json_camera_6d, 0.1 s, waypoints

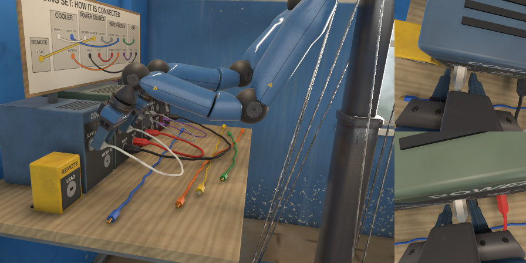R -246 -19 1098, -53 79 30, 17 -25 95, 39. L -279 31 913, -52 79 32, 19 -26 95, 39. Base. Camera 427, 5 -96 -26
{"right": {"position": [-0.246, -0.019, 1.098], "rotation": [-0.832, -0.554, 0.004, 0.168, -0.247, 0.954], "gripper": 0.039}, "left": {"position": [-0.279, 0.031, 0.913], "rotation": [-0.830, -0.557, 0.015, 0.192, -0.261, 0.946], "gripper": 0.039}, "base": [0.000, 0.000, 0.000]}

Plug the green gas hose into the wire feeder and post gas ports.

{"right": {"position": [-0.228, -0.035, 1.091], "rotation": [-0.836, -0.549, 0.006, 0.173, -0.253, 0.952], "gripper": 0.039}, "left": {"position": [-0.263, 0.014, 0.905], "rotation": [-0.835, -0.551, 0.018, 0.197, -0.267, 0.943], "gripper": 0.039}, "base": [0.001, 0.000, 0.000]}
